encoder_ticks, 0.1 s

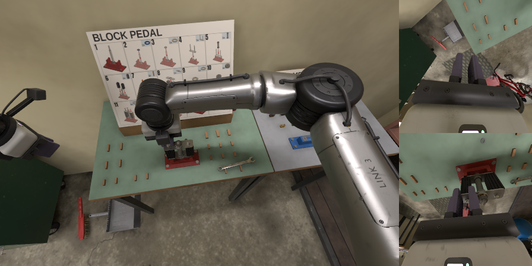R joints 93 9 -97 93 93 -83 83, 485 52 138, 0 0 -100, 0 -100 0, 16. L joints 109 69 -106 115 96 -79 5, 470 346 203, 13 -11 -98, -65 -76 0, 15. Torso joints 275. Base. Head -8 60. Camera 226 -10 607, 49 -7 -87, -14 -99 0
3107,2156,942,3103,3104,1102,2991,16,3287,2835,842,3358,3140,1152,2104,15,275,0,0,2048,1954,2732

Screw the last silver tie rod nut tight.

3105,2154,944,3101,3103,1100,2921,16,3287,2835,842,3358,3140,1152,2104,15,275,0,0,2048,1954,2732
